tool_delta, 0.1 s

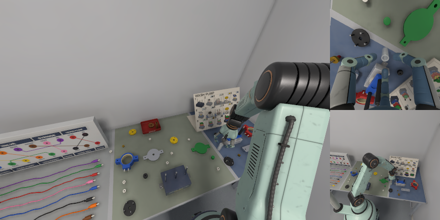R 373 614 413, 0 100 -1, -31 1 95, 43, tips 0 -30 146, 25 15 147, -25 15 147. Base. Camera 700, 0 64 77, 100 0 0

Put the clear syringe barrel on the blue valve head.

R500500523500500500492t500504500i495497500m505497500 B500500500
